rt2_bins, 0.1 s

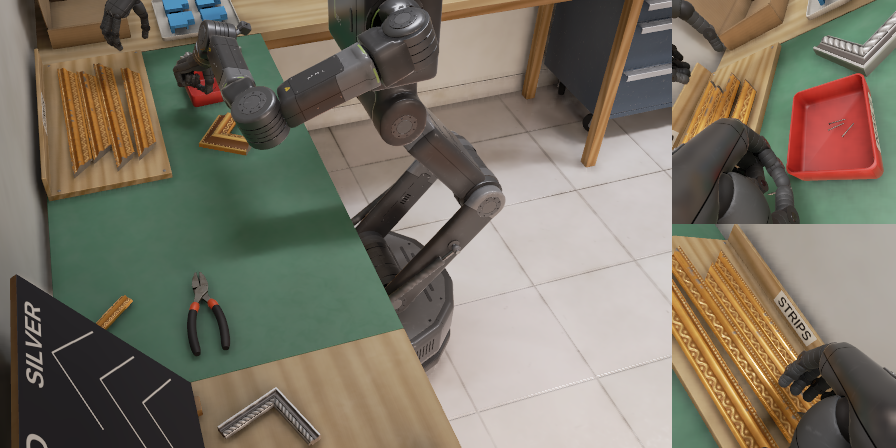R 524 -329 141, 0 0 -100, 90 43 0, 61, tips 15 9 124, 21 85 125, 4 85 125, -13 85 122, -28 87 109. L 391 -172 57, 0 0 -100, -53 85 0, 0, tips 18 -39 106, 19 -50 108, 7 -44 67, -10 -41 60, -21 -41 54. Base. Camera 570 1444 1109, -23 -69 -69, -95 31 0

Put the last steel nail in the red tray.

0 128 128 128 128 128 128 94 128 128 128 128 128 128 128 128 128 128 128 128 128 128 128 124 109 128 128 129 132 255 128 128 128 128 128 128 128 128 128 128 128 128 128 128 128 128 128 128
